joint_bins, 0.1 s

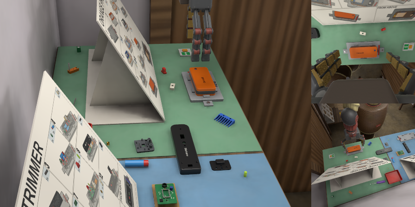R joints 49 18 27 100 0 35 -36, 382 -397 918, -1 1 -100, -23 -97 -1, 132. Torso joints 243. Base. Camera 839 571 1418, -29 -80 -53, -94 33 2

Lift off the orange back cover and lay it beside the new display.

129 131 132 129 128 121 127 255 128 128 128 128
